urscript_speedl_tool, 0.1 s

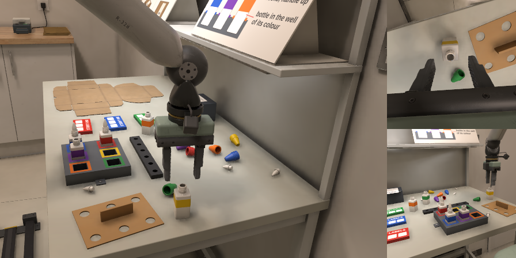R -7 359 612, -1 100 0, -97 0 -22, 52. Base. Camera 465, 2 39 92, 100 -5 0

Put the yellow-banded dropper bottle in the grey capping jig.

speedl(in_tool([-0.001, -0.004, 0.011, 0.00, 0.00, 0.00]), a=5)
rq_move(135)
set_base([0.000, 0.000, 0.00])
